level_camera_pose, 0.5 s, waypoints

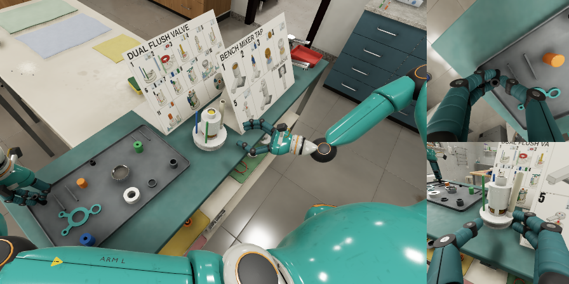R 139 578 461, -89 24 38, 35 -15 92, 50, tips 0 -34 146, 12 33 147, -12 33 146. L -442 621 249, 1 100 0, 98 -1 21, 4, tips 0 10 145, 12 -11 146, -12 -11 146. Base. Camera 666, 5 80 59, 100 -6 0
R535644365411524538535485592050t500500500i500500500m500500500 L389655312501600500598499521004t500500500i500500500m500500500 B500500500

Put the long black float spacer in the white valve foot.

R535644365411524538535485592051t500500499 L404641321501600501595499532000t500490495i500508497m500507497
